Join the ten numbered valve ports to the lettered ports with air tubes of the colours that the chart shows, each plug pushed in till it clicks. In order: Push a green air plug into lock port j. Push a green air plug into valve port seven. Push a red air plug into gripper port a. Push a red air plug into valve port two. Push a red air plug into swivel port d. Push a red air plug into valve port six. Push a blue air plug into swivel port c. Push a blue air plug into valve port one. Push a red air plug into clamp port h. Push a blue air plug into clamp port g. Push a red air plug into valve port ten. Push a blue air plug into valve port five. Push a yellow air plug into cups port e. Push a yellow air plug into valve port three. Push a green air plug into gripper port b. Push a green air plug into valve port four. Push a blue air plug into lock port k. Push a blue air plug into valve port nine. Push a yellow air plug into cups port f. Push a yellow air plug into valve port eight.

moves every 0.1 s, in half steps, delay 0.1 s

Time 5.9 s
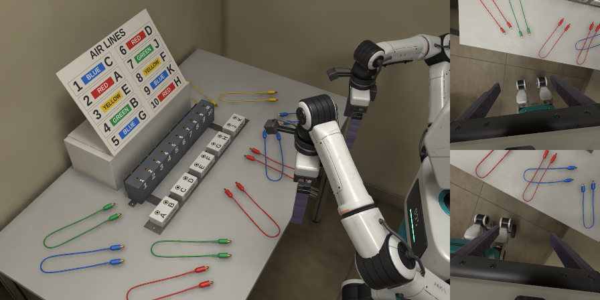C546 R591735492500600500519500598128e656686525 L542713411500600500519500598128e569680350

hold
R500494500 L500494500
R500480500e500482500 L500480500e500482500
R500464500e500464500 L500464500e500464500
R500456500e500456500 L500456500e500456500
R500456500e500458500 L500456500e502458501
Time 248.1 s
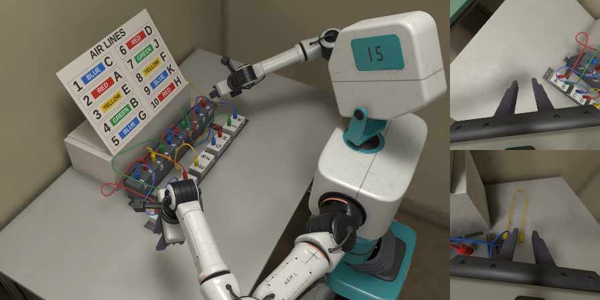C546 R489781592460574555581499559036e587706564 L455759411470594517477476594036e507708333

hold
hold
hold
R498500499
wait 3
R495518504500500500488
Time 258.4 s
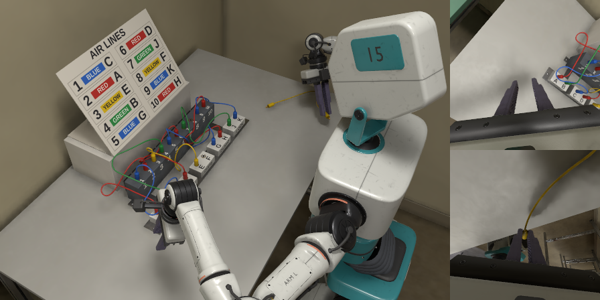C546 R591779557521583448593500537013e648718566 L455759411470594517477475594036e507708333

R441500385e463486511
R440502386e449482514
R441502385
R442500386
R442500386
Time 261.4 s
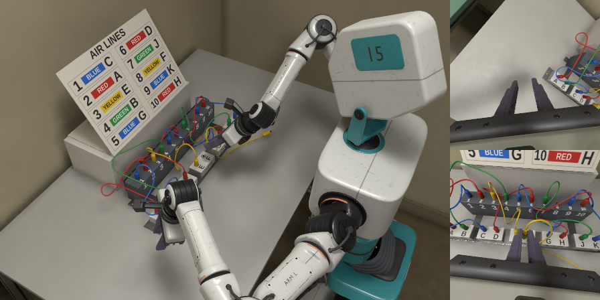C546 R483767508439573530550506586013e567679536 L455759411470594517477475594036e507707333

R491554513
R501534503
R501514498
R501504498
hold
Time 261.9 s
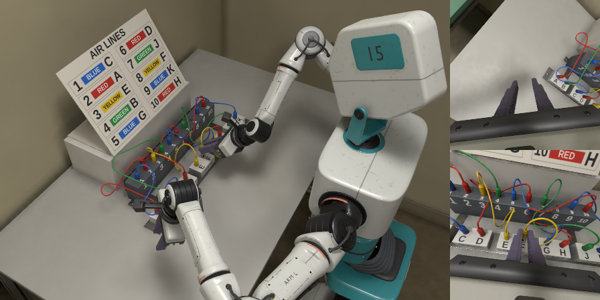C546 R480778513435567536549500587013e561686535 L455759411470594517477475594036e507707333

R500500500
hold
R500504500
R499512497
R499516497
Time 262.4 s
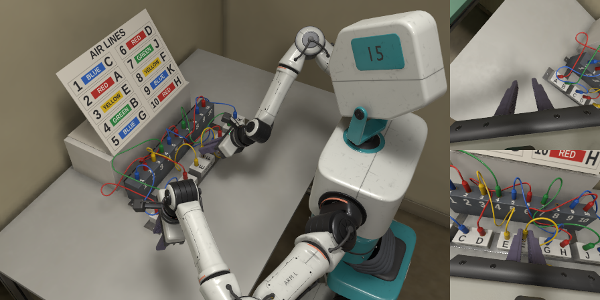C546 R480779513435567536549500587013e561686535 L455759411470594517477475594036e507707333

R500516500
R502514501
hold
hold
hold
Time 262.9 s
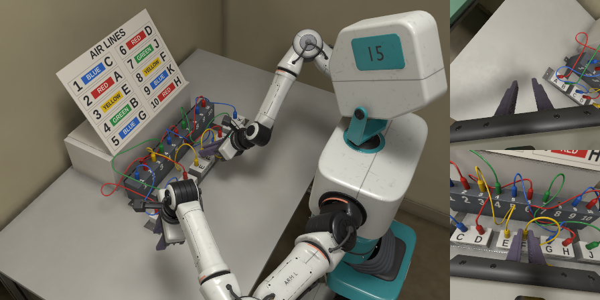C546 R480781513435567536549500587013e559689535 L455759411470594517477475594036e507707333

R501516498
R501526498
R502532501
R502536501
R500532500
R500528500
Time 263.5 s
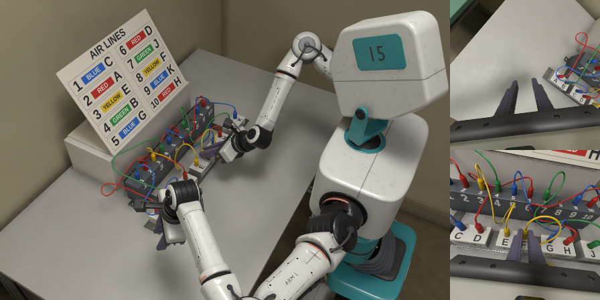C546 R480783513434565537549500587013e558691534 L455758411470594517477475594036e507707333

R500514500
R500500500
R500496500
hold
hold
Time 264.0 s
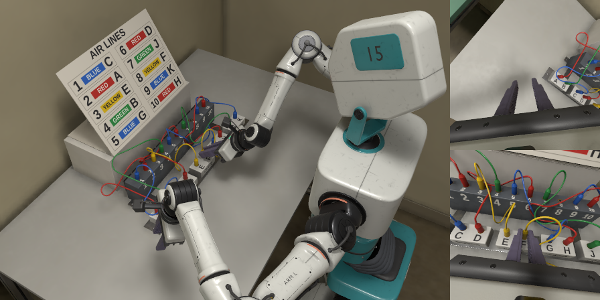C546 R480783513435567536549500587013e559690535 L455759411470594517477475594036e507707333

hold
R500496500502500501514
hold
hold
hold
hold
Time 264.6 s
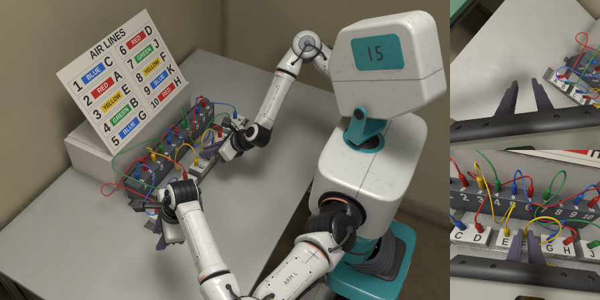C546 R480782513435567536549499587017e559690535 L455759411470594517477475594036e507707333

hold
R503498499 L502502504
R514480493498500499500 L515504525502498497500
R531456487497500498500 L530506552505498493500
R547436484495502494500e540442505 L545510576507496490500
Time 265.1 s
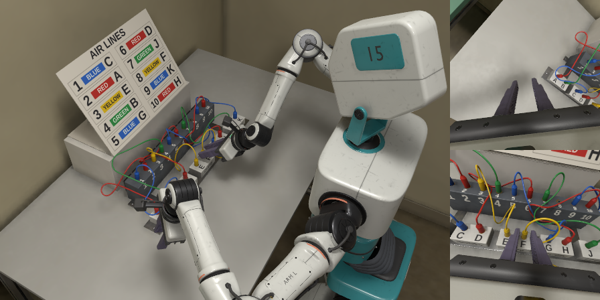C546 R481780512435567536549500587027e560688535 L456759413471594518476475594036e506707334

R563428485490506493500e554436510 L553512592509494487500
R579432498481516496500 L558512600510492485500
R590446518471528500509 L562512605511490483500e461462568
R589468546464536502500 L562514608514490480500e464466570
R583488574462540503500 L560514607515492479500
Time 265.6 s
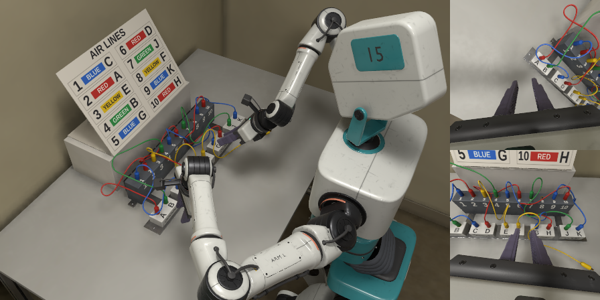C546 R499763511441574533558511580027e576674542 L471762438481596523466472590036e496697348

R574498590462546503500 L562516605513492477500
R570500596460550502500e620534569 L560514607513490477500
R567498597460550502500 L559512605513488477500
R564496594463552501500e615566552 L560512607511490476500e478496582
R563498596464554500500 L560514607512490475500e481504584
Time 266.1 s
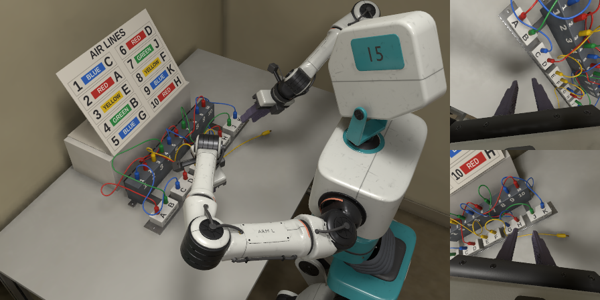C546 R520760534451583527584537540036e609682562 L487766467499595532452471583036e488693370

R563500599465554498500 L559514605512490475500e485510582
R562496598468552497500 L560512604510490475500
R563496596472552498500e572566508 L559512605510490475500
R561498595476548496500 L559514608510490475500
R559498591479542495500 L559514605508490474500
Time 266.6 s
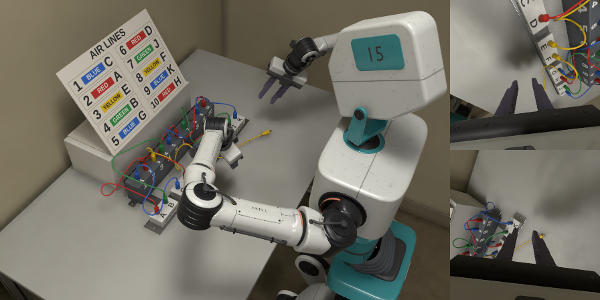C546 R537759561463591520590541483036e635700568 L505770495517590540438478575036e484696395

R547496576485532497500 L559512605507490476500
R538498558492524497500 L559512605507490478500
R522500532497512498500 L559514605507492478500
L556516606507494478500e530542588
R499500502 L554522602504494481500e538546586
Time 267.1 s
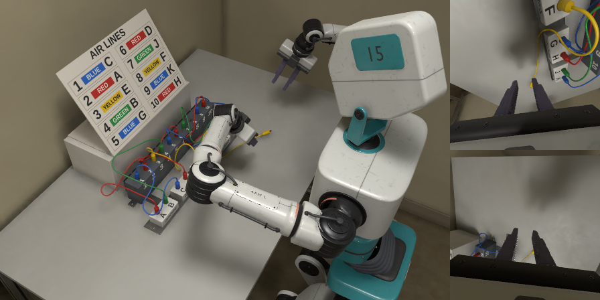C546 R549759578470594516582534455036e644708567 L522774524533582547428490569036e488707419

L553526597504494483500e542550577
L544526581505494486500e541542564
L530524559504496491500e534534550
Re500500500 L514516533e519522525
hold
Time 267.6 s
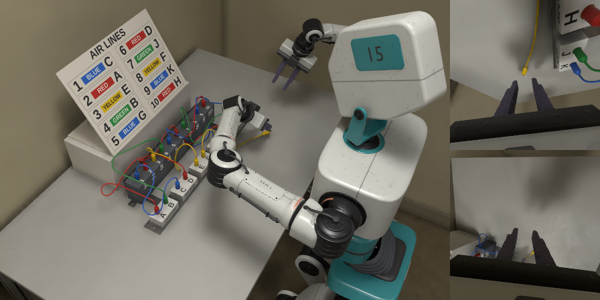C546 R549759579470594517582534455036e644708567 L536781547544575550425500566036e499719439

hold
hold
R500500500500502500500
hold
hold
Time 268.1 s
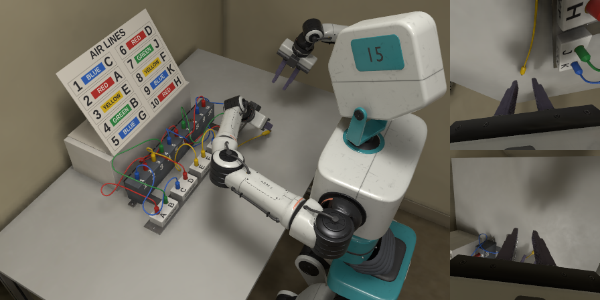C546 R549759578470594517582534454036e644708567 L536781548544574551424500565036e500720440

L497500501
hold
hold
hold
L504518505500498500500
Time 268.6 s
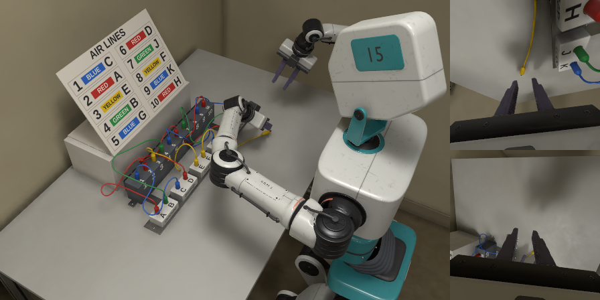C546 R549759578470594517582534454036e644708567 L536781548543574551424500565036e499720440

L509536511500496500500
L509546511500496500500
L507546507500496500500
L504538505
L502526501
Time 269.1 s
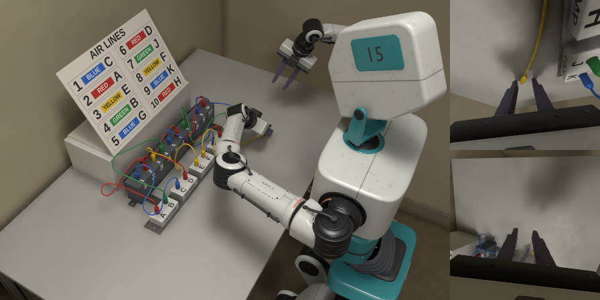C546 R549759578470594517582534454036e644708567 L538791551542574552422500563036e502725442

L500514500
hold
hold
L498506499500500500464
hold
hold
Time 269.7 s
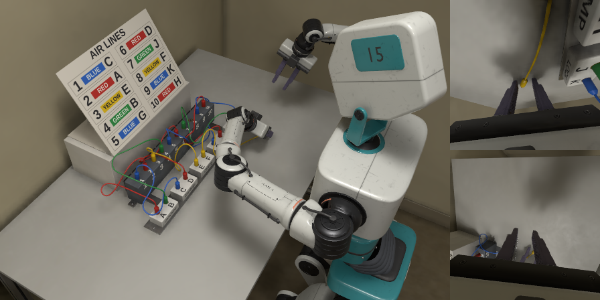C546 R549759578470594517582534454036e644708567 L538793551543574552422500563036e502727443

hold
hold
hold
hold
hold
L498476499498502506500
